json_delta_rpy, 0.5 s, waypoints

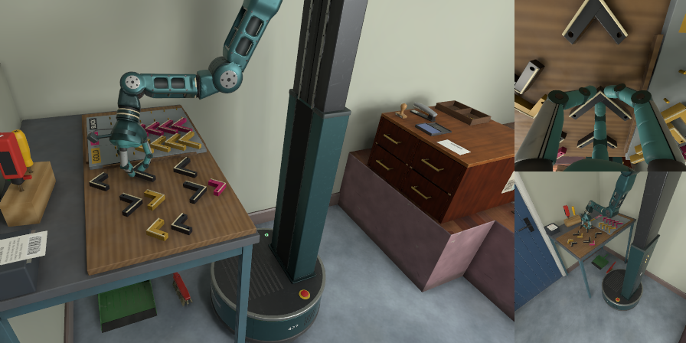R 516 24 907, 0 1 -100, -50 -87 0, 16, tips 0 -16 152, 14 8 152, -15 9 152. Base. Camera 559 945 1487, -37 -75 -55, -91 40 6

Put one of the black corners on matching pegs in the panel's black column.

{"arm": {"position": {"x": -24.1, "y": -54.9, "z": 30.0}, "rotation": {"roll": 0.0, "pitch": 0.1, "yaw": -0.5}, "grip": 0.01, "thumb": {"thumb_x": 0.0, "thumb_y": 13.9, "thumb_z": -6.7}, "index": {"index_x": -15.1, "index_y": -9.2, "index_z": -9.1}, "middle": {"middle_x": 17.4, "middle_y": -10.4, "middle_z": -9.9}}}
